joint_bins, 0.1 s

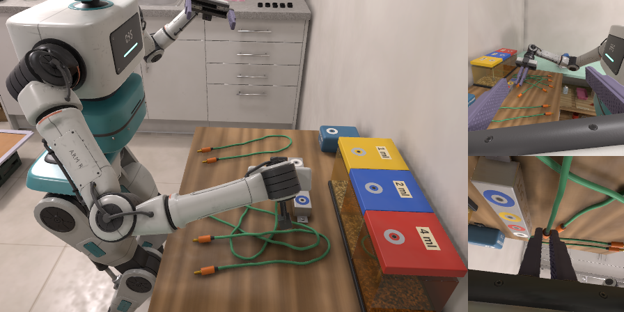R joints 42 34 -25 77 -85 88 -72, 533 -151 48, 3 81 -59, -100 0 -5, 12. L joints -8 51 46 115 -37 89 -34, 313 279 306, 19 -98 -7, -95 -20 24, 128. Torso joints 312. Base. Camera 482 -857 603, -7 81 -58, 100 9 1

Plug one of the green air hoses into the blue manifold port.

131 131 127 137 123 127 119 0 128 128 128 128 128 128 128 255 128 128 128 128
